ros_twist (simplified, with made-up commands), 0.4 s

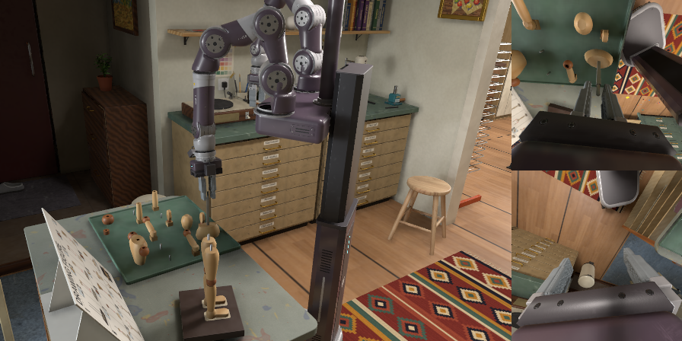R 306 -277 359, 0 0 -100, 0 100 0, 94. L 236 300 168, -13 11 -99, -65 -76 1, 22. Base. Camera -376 1427 799, 34 -86 -39, -92 -38 4

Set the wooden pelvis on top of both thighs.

right_twist: {linear: {x: 0.000, y: 0.000, z: 0.000}, angular: {x: 0.00, y: 0.00, z: 0.00}}
right_gripper: {position: 0.094}
left_twist: {linear: {x: 0.003, y: -0.004, z: -0.084}, angular: {x: 0.00, y: 0.00, z: 0.00}}
left_gripper: {position: 0.022}
cmd_vel: {linear: {x: 0.000, y: 0.000}, angular: {z: 0.000}}
